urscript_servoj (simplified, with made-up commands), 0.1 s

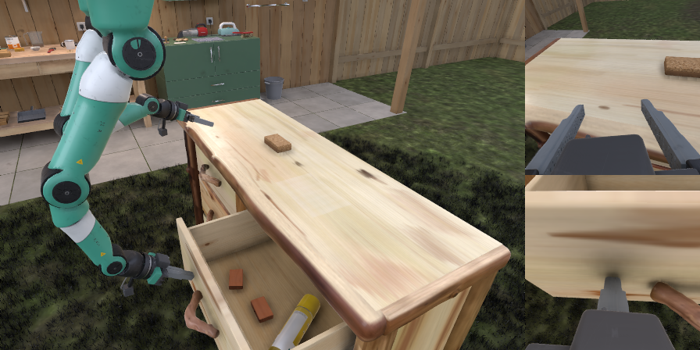R joints -1 -43 60 -6 32 10, 36 -186 737, 75 6 -66, 0 -100 -10, 0. L joints 17 -39 140 0 -40 0, 270 284 1016, 84 26 -48, 29 -96 0, 80. Torso joints 381. Base. Camera -100 -913 1495, 40 76 -51, 88 -47 0
right: servoj([-0.0119, -0.7442, 1.0441, -0.1030, 0.5540, 0.1729])
right: rq_move(255)
left: servoj([0.3015, -0.6808, 2.4467, 0.0036, -0.6962, -0.0079])
left: rq_move(0)
set_torso([0.381])
set_base([0.000, 0.000, 0.0000])

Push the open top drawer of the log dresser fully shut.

right: servoj([-0.0173, -0.6513, 1.0852, -0.1025, 0.4749, 0.1824])
right: rq_move(254)
left: servoj([0.2909, -0.6702, 2.4443, -0.0101, -0.7023, 0.0082])
set_base([0.000, 0.000, 0.0001])
